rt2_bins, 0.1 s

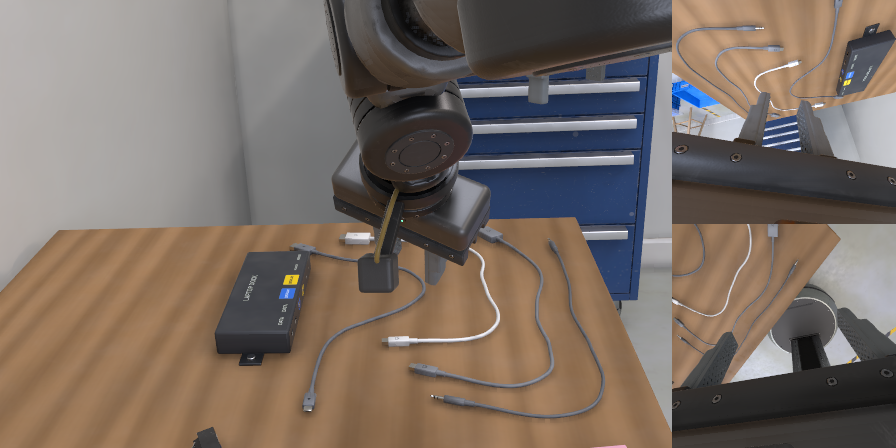R 455 35 229, 0 0 -100, 0 -100 0, 110. L 382 392 161, 39 -45 -81, 92 28 28, 31. Camera -51 882 479, 67 -63 -39, -70 -71 -6

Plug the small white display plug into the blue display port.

0 128 128 128 128 128 128 0 135 120 117 144 130 109 183
